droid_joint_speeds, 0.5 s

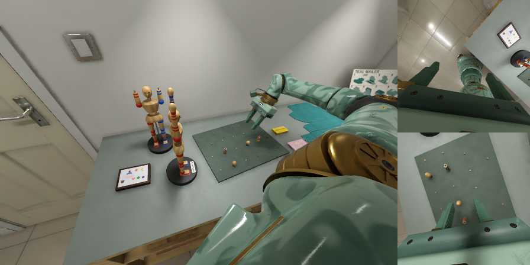R joints 115 105 -113 82 -99 97 -116, 315 -612 135, 19 35 -92, 87 -49 0, 45. L joints 144 43 -110 108 162 -114 97, 417 200 380, 0 0 -100, 0 -100 0, 110. Torso joints 309. Base. Head -46 42. Camera 135 -60 551, 52 -53 -67, -72 -70 0

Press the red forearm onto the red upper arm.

[0.09, 0.00, -0.37, -0.47, 0.24, -0.10, -0.50, 0.59, 0.00, 0.00, 0.00, 0.00, 0.00, 0.00, 0.00, 0.00, 0.000, 0.000, 0.000, 0.000, 0.00, 0.00]
